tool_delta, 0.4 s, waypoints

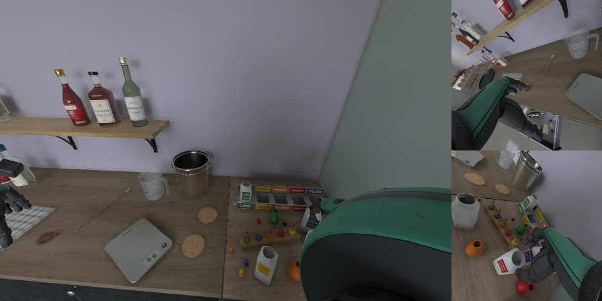R 336 489 352, 0 100 0, -58 0 81, 55, tips 15 12 124, 24 81 125, 6 82 125, -10 40 65, -21 38 59. L -500 334 252, 0 100 0, 58 0 -81, 96, tips 15 12 123, 21 -106 124, 4 -106 125, -13 -107 122, -28 -104 102. Base. Head -36 29. Camera 656, 0 48 87, 100 0 0

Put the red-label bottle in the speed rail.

R500500522500501500500t500501500i500499500m500499500r500500500l500500500 L500500500 B500500500
